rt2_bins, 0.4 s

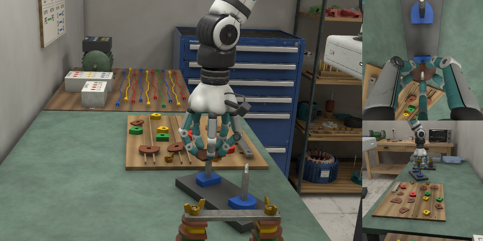R 519 190 103, 1 -1 -100, 90 -44 1, 44, tips 0 -27 145, 26 -11 145, 18 26 145, -18 26 146, -31 -9 145. Base. Camera 671 1071 451, -9 -95 -31, -100 9 4

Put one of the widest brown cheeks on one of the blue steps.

0 128 128 95 128 128 128 208 128 128 128 128 128 128 128 128 128 128 128 128 128 128 128 128 128 128
